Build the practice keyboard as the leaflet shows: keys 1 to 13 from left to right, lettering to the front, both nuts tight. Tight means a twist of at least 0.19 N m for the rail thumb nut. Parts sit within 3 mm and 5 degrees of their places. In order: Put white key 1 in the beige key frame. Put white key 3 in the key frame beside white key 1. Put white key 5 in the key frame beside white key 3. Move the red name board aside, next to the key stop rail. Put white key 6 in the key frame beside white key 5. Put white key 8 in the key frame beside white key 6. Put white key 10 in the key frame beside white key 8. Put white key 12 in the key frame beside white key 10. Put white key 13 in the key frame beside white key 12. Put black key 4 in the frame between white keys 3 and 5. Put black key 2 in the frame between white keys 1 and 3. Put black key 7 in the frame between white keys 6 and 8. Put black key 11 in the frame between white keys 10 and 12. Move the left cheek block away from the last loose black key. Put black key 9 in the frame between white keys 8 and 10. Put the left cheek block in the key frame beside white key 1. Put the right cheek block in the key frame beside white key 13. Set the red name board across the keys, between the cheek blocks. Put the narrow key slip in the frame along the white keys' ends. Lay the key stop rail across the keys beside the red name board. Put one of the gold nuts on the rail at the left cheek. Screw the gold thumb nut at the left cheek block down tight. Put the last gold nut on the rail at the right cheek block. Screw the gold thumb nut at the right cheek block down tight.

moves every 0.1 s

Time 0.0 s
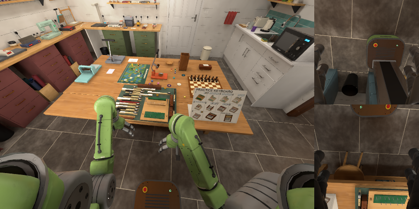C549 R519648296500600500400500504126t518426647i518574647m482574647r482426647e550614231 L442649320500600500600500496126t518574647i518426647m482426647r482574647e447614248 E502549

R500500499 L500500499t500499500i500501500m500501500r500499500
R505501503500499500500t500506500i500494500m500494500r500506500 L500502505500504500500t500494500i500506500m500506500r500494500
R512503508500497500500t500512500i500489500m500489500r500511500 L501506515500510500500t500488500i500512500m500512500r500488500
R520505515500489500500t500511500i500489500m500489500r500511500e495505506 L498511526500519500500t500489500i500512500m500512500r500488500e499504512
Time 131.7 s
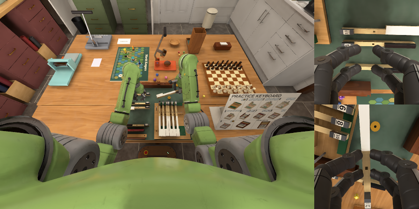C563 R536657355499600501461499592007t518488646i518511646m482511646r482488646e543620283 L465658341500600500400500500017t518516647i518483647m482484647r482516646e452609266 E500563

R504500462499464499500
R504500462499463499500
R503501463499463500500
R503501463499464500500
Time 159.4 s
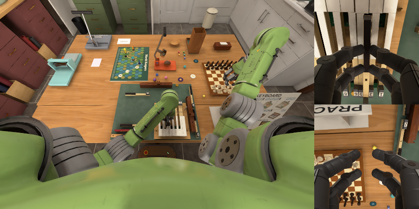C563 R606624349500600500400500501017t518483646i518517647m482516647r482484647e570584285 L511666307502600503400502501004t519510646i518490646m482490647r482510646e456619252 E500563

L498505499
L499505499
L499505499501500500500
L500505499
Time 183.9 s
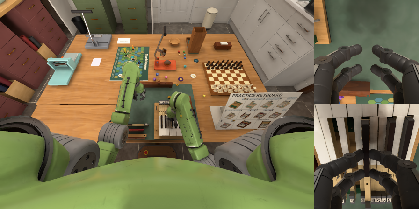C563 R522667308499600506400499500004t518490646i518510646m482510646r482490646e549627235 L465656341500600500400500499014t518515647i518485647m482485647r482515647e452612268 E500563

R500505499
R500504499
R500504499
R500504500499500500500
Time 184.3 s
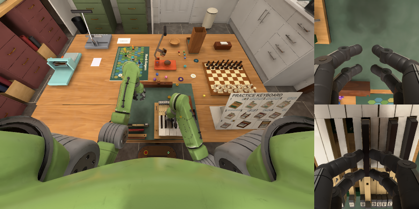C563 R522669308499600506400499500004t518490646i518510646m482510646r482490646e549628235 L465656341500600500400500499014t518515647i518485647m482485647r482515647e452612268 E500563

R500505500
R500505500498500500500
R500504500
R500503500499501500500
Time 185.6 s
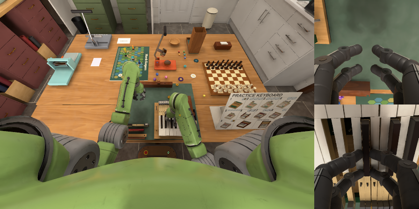C563 R522672308499600502400499500008t518488646i518512647m482512647r482488647e549628237 L465656341500600500400500499014t518515647i518485647m482485647r482515647e452612268 E500563

Rt500498499m500502499r500498499
Ri500502500
Ri500501500m500501500
Ri500502500m500501500r500499500
Rt500499501r500499501
Rr500499501
Ri500501501
hold
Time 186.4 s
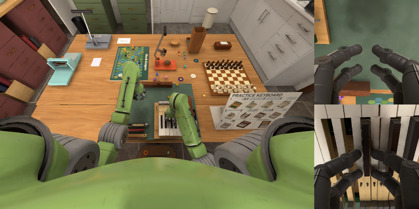C563 R522672308499600502400499500014t518485646i518515646m482514646r482485647e549629237 L465656341500600500400500499014t518515647i518485647m482485647r482515647e452612268 E500563

R500499499e500494500
R500494499e500492501
R500488499e499493502
R500487500
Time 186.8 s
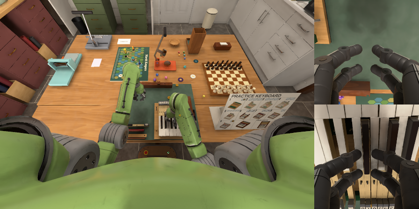C563 R522671308499600502400499500014t518485647i518515647m482514646r482485647e549628237 L465658341500600500400500499014t518515647i518485647m482485647r482515647e452613267 E500563

R500488499
R500493499
hold
hold
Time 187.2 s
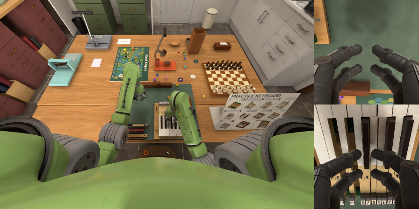C563 R522668308499600502400499500014t518485647i518515647m482514646r482485647e548627237 L465658341500600500400500499014t518515647i518485647m482485647r482515647e452613267 E500563

B499500500
B492500500
B479500500
B464501500
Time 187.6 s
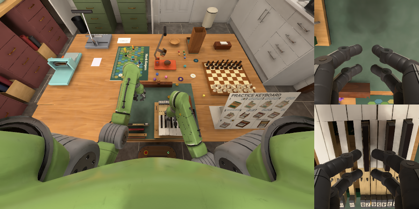C564 R522669307499600502400499500014t518485647i518515647m482514646r482485647e548627235 L465659340500600499400500499014t518515647i518485647m482485647r482515647e452613264 E500563

B451501501
B442500501
B439500500
B441500500
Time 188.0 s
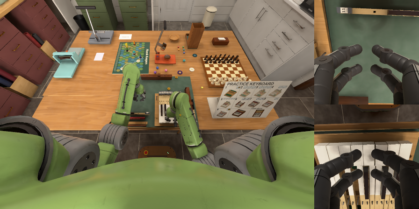C563 R522668308499600503400499500014t518485647i518515647m482514646r482485647e549627238 L465658341500600501400500499014t518515647i518485647m482485647r482515647e452613267 E500563

B447500500
B457500501
B471501500
B486500500
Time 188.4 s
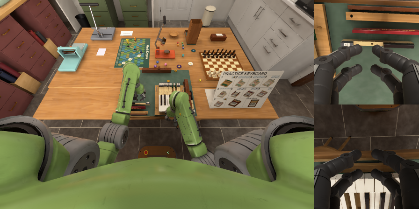C563 R522668309499600503400499500014t518485647i518515647m482514646r482485647e548627240 L465658342500600501400500499014t518515647i518485647m482485647r482515647e452614270 E500563

hold
hold
hold
hold
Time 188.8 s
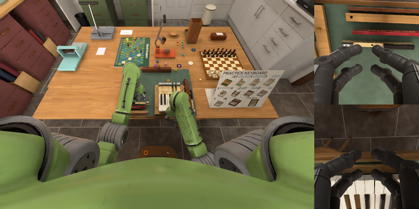C564 R522669308499600502400499500014t518485647i518515647m482514646r482485647e548627236 L465659341500600500400500499014t518515647i518485647m482485647r482515647e452613266 E500563

hold
hold
hold
hold
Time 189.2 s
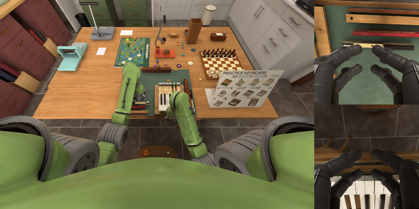C563 R522668308499600502400499500014t518485647i518515647m482514646r482485647e548627238 L465658342500600500400500499014t518515647i518485647m482485647r482515647e452613268 E500563

hold
hold
R503490501 L494494500
R507482505 L489490500500503500500
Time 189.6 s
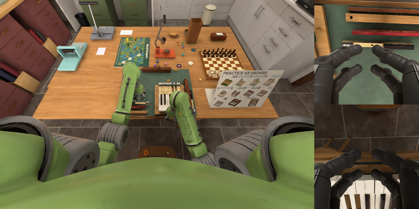C563 R522667308499600502400499500014t518485647i518515647m482514646r482485647e548626237 L464658341500600500400500499014t518515647i518485647m482485647r482515647e452613267 E500563

R517482515 L489493500500515500500
R528487524 L492500500500528500500
R537491530 L492505502500536500500
R542493533499500499500 L490508502500539500500t500502500i500498500m500498500r500502500
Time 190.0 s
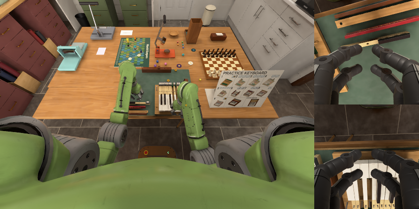C563 R533661318499600502400499500014t518485647i518515647m482514646r482485647e546623245 L460657342501600500406500533014t518515647i518485647m482485647r482515647e451614269 E500563

R545494531 L487511502500540501500
R546494528 L485512502500541501500
R548493524 L484512502500541500500
R550493521500500499500 L485512501500541500500
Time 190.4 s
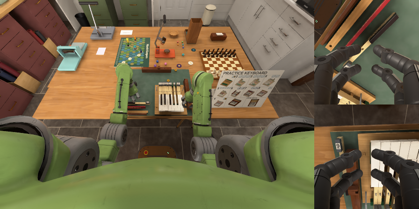C563 R552659330499600501400499500014t518485647i518515647m482514646r482485647e547619256 L454662343500600500440500580018t518517647i518483647m482484647r482517647e449620269 E500563

R551493517 L488510501500540500500
R549493513 L491507501500538500500
R544494509 L492507501500532500500
R537496505 L491509500501523501500
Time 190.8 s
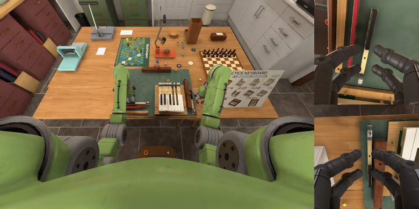C563 R572657336499600500400499500014t518485647i518515647m482514646r482485647e552616265 L450666344501600499489501599018t518517647i518483647m482483647r482517647e448624270 E500563

R526502501 L491512500501512501500
R516506500 L492513500500504500500
R507506499e502502502 L495509500500501500500e499509502
R501502499500500499500e500498500
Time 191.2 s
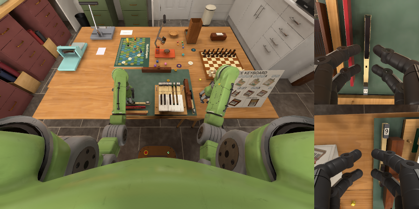C563 R580658337499600500400499500014t518485647i518515647m482514646r482485647e555616267 L447670345500600500500500600018t518517647i518483647m482483647r482517647e447628270 E500563

hold
hold
L501509499
L501517499
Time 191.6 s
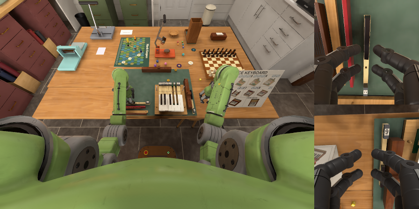C563 R580658337500600500400500500014t518485647i518515647m482514646r482485647e555615266 L447671345500600500501500600018t518517647i518483647m482483647r482517647e447628270 E500563

L500519499
L500517499
L500515499
R500499499 L499513499
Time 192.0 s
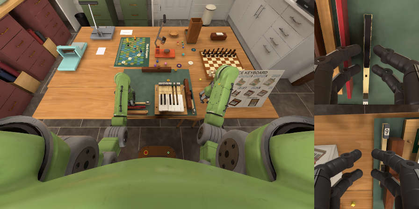C563 R580658337500600500400500500014t518485647i518515647m482514646r482485647e555615266 L447680345500600499501501600018t518517647i518483647m482483647r482517647e447631269 E500563

L499507499
hold
hold
Lt500496500i500503500m500503500r500497500
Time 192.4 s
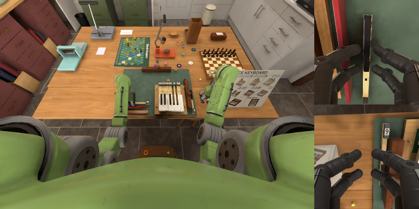C563 R580658337500600500400500500014t518485647i518515647m482514646r482485647e555615267 L447681345500600500501500600018t518517647i518483647m482483647r482517647e447631269 E500563

Lt500494500i500505500m500505500r500495500
Lt500494500i500505500r500495500
Lt500494500i500505500m500505500r500495500
Lt500494500i500506500m500505500r500494500
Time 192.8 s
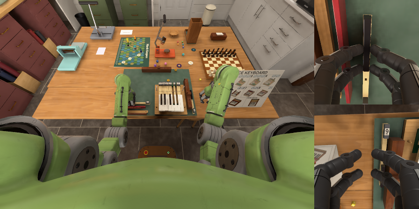C563 R580658337500600500400500500014t518485647i518515647m482514646r482485647e555615267 L447681345500600500501500600008t518512647i518488647m482488647r482512647e447631269 E500563

Lt500499500i500501500m500501500r500494500
L500500499t500495497i500507497m500506497r500494497
Lt500488494i500516492m500516493r500486493
Lt500482491i500525487m500524487r500478487
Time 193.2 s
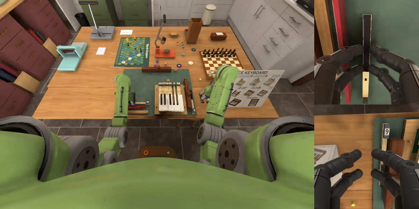C563 R580658337500600500400500500014t518485647i518515647m482514646r482485647e555615267 L447682345500600500501500600005t519510647i518489647m482489647r482510647e447631269 E500563

Lt500482491i500526486m500525487r500476487
Li500525487
Lr500477488
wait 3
L500489499
L500477499
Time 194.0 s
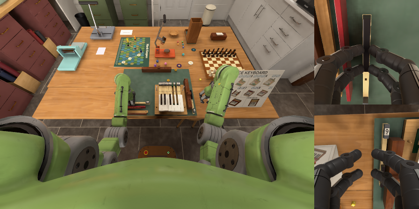C563 R580658337500600500400500500014t518485647i518515647m482514646r482485647e555615266 L447680345500600500500500600004t519509647i518489646m482489646r482510646e447631269 E500563

L500464499
L502457499500499500500
L512458500500496499500
L524466502500491499500
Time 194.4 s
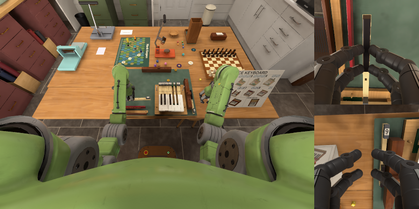C563 R580658337500600500400500500014t518485647i518515647m482514646r482485647e555615267 L449664345500600501498499600004t519509647i518489646m482489646r482510646e448625271 E500563

L536480503500483499500
L545492503500475499500
Re500501501 L551497504500471499500e515482506
L554498504500471499500
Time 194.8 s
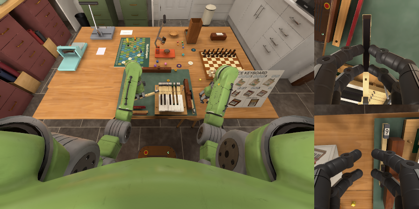C563 R580659337500600500400500500014t518485647i518515647m482514646r482485647e555616267 L469660347500600500462499592004t519509647i518489646m482490646r482510646e453619273 E500563

L555498504501472499500
L555500504501472499500
L555498504502472498500
L555498504502472498500
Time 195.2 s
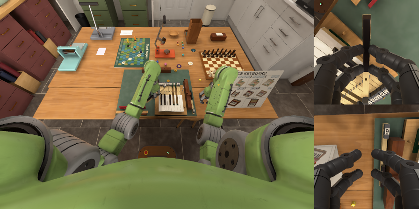C563 R580659337500600500400500500014t518485647i518515647m482514646r482485647e555617266 L493661349500600501428499570004t519509647i518489646m482490646r482510646e461614278 E500563

L555498504501472498500
L556498504501472498500
L556498504502472498500
L554498504502472499500
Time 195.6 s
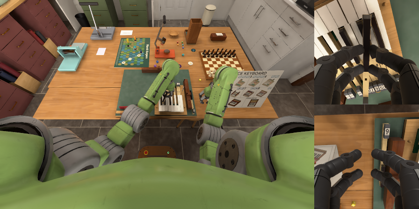C563 R580659337500600500400500500014t518485647i518515647m482514646r482485647e554616266 L516661351499600502406499535004t519509647i518489646m482490646r482510646e473607284 E500563

R499499499 L549498504502471498500
L543498504502473498500
L533503503501481498500
L525508502501489499500
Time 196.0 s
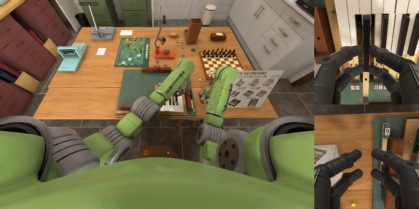C563 R580659337500600500400500500014t518485647i518515647m482514646r482485647e554617266 L533662352499600502400499503004t519509647i518489646m482490646r482510646e484600290 E500563

L514513501501495499500e510503505
L506514500
L500510500
hold
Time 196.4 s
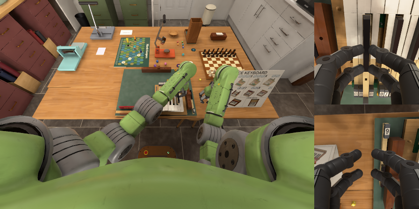C563 R580658337500600500400500500014t518485647i518515647m482514646r482485647e554616266 L536665353500600503400500500004t519509647i518489646m482490646r482510646e487600291 E500563

hold
hold
hold
L499501499501501499500
L498503499502501499500
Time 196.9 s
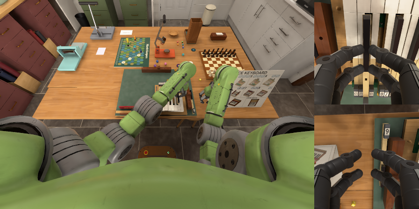C563 R580658337500600500400500500014t518485647i518515647m482514646r482485647e554616267 L536666353500600503400500500004t519509647i518489646m482490646r482510646e487600291 E500563

L497505499
L498504499
L499505499
L499504499
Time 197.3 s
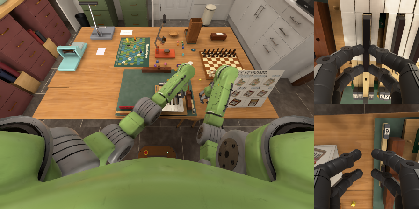C563 R580658337500600500400500500014t518485647i518515647m482514646r482485647e554616267 L536668353501600504400501501004t519509647i518489646m482490646r482510646e486602290 E500563

L499505499
L499504499
L499504499
L499504499
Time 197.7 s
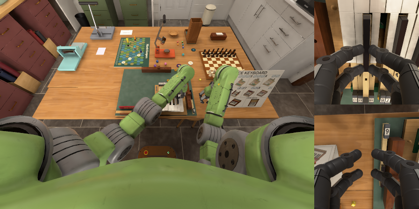C563 R580658337500600500400500500014t518485647i518515647m482514646r482485647e554616266 L536671353501600504400500501004t519509647i518489646m482490646r482510646e486603290 E500563

L499504500499500499500
L499504500498500499500
L499503500498500500500
L499504499
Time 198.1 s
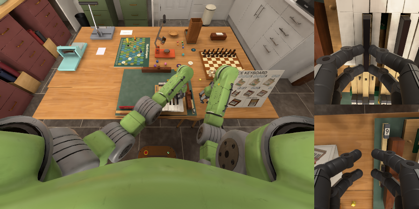C563 R580658337500600500400500500014t518485647i518515647m482514646r482485647e554616267 L536673353501600502400501501004t519509647i518489646m482490646r482510646e487602292 E500563

L500502500499500500500
hold
L499499499
hold
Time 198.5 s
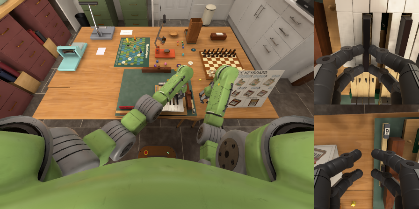C563 R580658337500600500400500500014t518485647i518515647m482514646r482485647e554616266 L536674353501600500400501501004t519509647i518489646m482490646r482510646e487602293 E500563

hold
Lt500491496i500513494m500513494r500488494
Lt500499500i500501500m500501500r500499500
Lt500501500i500499500m500499500r500501500
Lt500502500i500498500m500498500r500501500
Lt500502499m500498499r500502499
Lt500502500i500498500m500498500r500502500
Lt500503500i500497500m500497500r500503500
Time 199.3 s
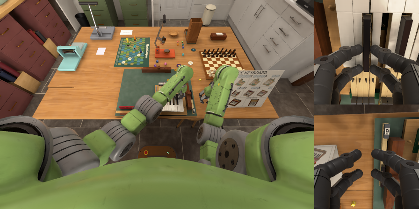C563 R580658337500600500400500500014t518485647i518515647m482514646r482485647e554616267 L536674353501600500400501501010t519513647i518487647m482486646r482513646e487602293 E500563

Lt500502500m500499500r500502500
hold
Li500499500
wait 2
L498490499
